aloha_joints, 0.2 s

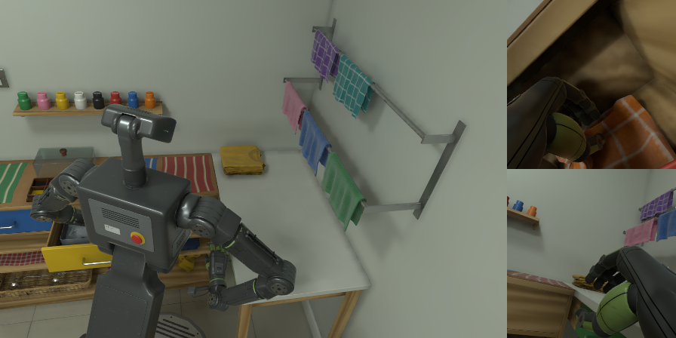R joints 10 54 -101 101 68 84 -25, 235 -147 199, 72 57 -39, 50 -3 87, 37, tips 15 21 124, 21 73 125, 4 73 125, -13 73 122, -28 75 109. L joints 3 46 -56 84 -44 -54 119, 395 369 28, 35 18 -92, -82 -40 -40, 19, tips 15 -30 124, 21 -64 125, 4 -64 125, -13 -64 122, -28 -66 109. Torso joints 472. Base. Camera -687 -517 1383, 77 19 -60, 31 -95 10
[0.044, 0.797, -0.969, 1.464, -0.763, -0.951, 2.077, 0.19, 0.015, -0.030, 0.124, 0.021, -0.064, 0.125, 0.004, -0.064, 0.125, -0.013, -0.064, 0.122, -0.028, -0.066, 0.109, 0.167, 0.946, -1.762, 1.765, 1.183, 1.460, -0.429, 0.38, 0.015, 0.021, 0.124, 0.021, 0.073, 0.125, 0.004, 0.073, 0.125, -0.013, 0.073, 0.122, -0.028, 0.075, 0.109, 0.472, 0.000, 0.000, 0.000]

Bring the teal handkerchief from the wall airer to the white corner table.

[0.043, 0.798, -0.967, 1.462, -0.773, -0.950, 2.087, 0.25, 0.015, -0.027, 0.124, 0.021, -0.067, 0.125, 0.004, -0.067, 0.125, -0.013, -0.067, 0.122, -0.028, -0.069, 0.109, 0.167, 0.946, -1.762, 1.765, 1.183, 1.460, -0.429, 0.38, 0.015, 0.021, 0.124, 0.021, 0.073, 0.125, 0.004, 0.073, 0.125, -0.013, 0.074, 0.122, -0.028, 0.076, 0.109, 0.472, 0.000, 0.000, 0.000]
